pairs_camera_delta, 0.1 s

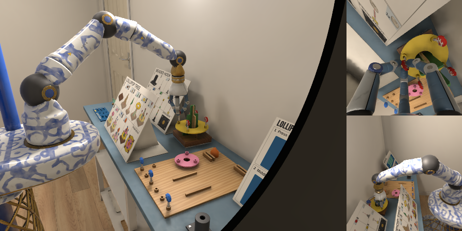R 25 -20 1150, 2 90 43, 79 25 -56, 13, tips 0 -15 146, 12 7 147, -13 7 147. Base. Camera 1345, 0 -93 -37

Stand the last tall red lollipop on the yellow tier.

position x=+0 y=+3 z=+1 rotation rx=+0.5 ry=-0.3 rz=+0.1 grip=-13 thumb thumb_x=+0 thumb_y=+3 thumb_z=-1 index index_x=-5 index_y=-3 index_z=-2 middle middle_x=+4 middle_y=-2 middle_z=-2 | base forward=+0 left=+0 turn_left=+0.0
